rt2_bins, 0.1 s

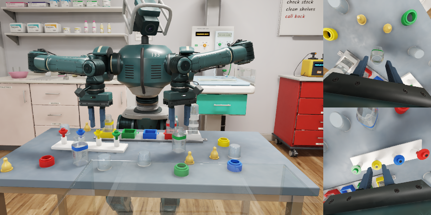R 436 -132 97, 0 1 -100, -9 -100 -1, 27. L 446 173 110, 0 1 -100, 51 -86 -1, 50. Base. Camera 1267 150 354, -97 -5 -22, -5 100 1

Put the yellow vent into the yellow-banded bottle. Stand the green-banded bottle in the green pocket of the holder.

0 128 128 124 128 128 128 192 128 128 123 128 128 128 139 128 128 128
